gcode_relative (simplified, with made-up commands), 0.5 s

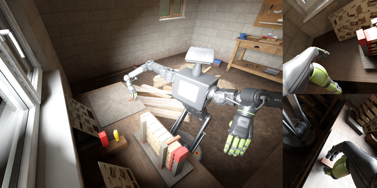R 233 -525 34, 0 1 -100, 18 98 1, 23, tips 14 27 125, 24 66 125, 6 66 125, -10 40 66, -22 39 59. L 385 381 361, 0 0 -100, -97 -26 0, 96, tips 15 12 123, 21 -106 124, 4 -106 125, -13 -107 122, -28 -104 102. Base. Camera 904 389 896, -52 -62 -59, -75 67 -3

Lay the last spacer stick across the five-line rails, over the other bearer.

T1 G91 G1 X-0.3 Y0.6 Z-3.1 A0.0 B0.0 C0.0 S17.9
T1 M100 (thumb) 0.9 6.0 0.0
T1 M100 (index) 0.0 -3.6 1.0
T1 M100 (middle) 0.0 -3.6 1.0
